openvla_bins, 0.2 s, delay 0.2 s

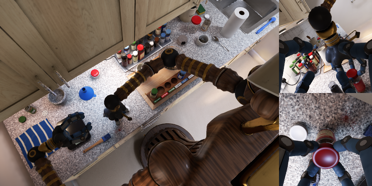R -152 143 1230, -3 34 94, -98 19 -10, 46, tips 0 -32 177, 33 1 177, 0 34 178, -33 2 178. L -294 152 999, 80 -56 23, 59 65 -48, 75, tips 0 47 179, 48 0 179, 0 -47 179, -47 0 179. Base. Camera 1333, 3 -34 -94

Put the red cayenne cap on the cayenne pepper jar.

128 128 129 125 154 200 41 128 128 128 128 128 128 128 128 128 128 128 128 128 128 128 128 128 128 98 128 128 128 128 128 128 128 128 128 128 128 128 128 128 128
